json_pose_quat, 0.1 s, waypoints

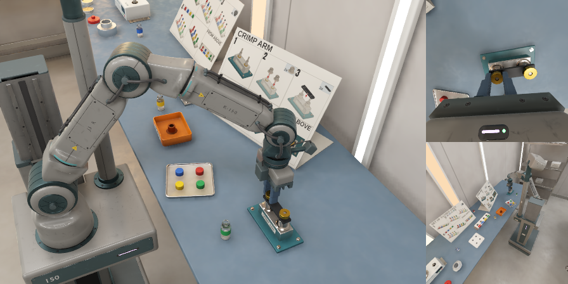R 268 503 89, -1 -1 -100, 100 -8 -1, 24. Base. Camera 903 47 929, -69 32 -65, 41 91 0
{"arm": {"position": [0.268, 0.503, 0.089], "rotation": [0.001, -0.734, -0.679, 0.005], "gripper": 0.024}, "base": [0.000, 0.000, 0.000]}

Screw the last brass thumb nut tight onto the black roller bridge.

{"arm": {"position": [0.269, 0.505, 0.085], "rotation": [-0.002, -0.731, -0.683, 0.007], "gripper": 0.000}}
